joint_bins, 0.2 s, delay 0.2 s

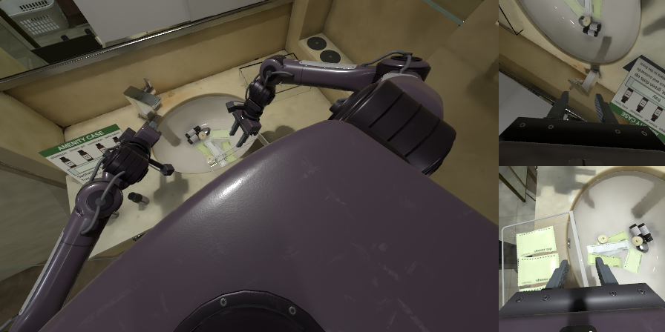R joints 7 68 -27 103 -61 1 -150, 402 -273 887, 12 49 -86, 96 -28 -3, 50. L joints 34 29 -61 111 -12 -56 91, 541 -45 1023, 73 -38 -57, 13 89 -43, 48. Torso joints 821. Base. Head -45 67. Camera 97 -43 1508, 28 -27 -92, -70 -71 0

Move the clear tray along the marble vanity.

132 125 126 127 125 126 124 116 159 134 99 128 121 132 79 112 128 128 128 128 128 128
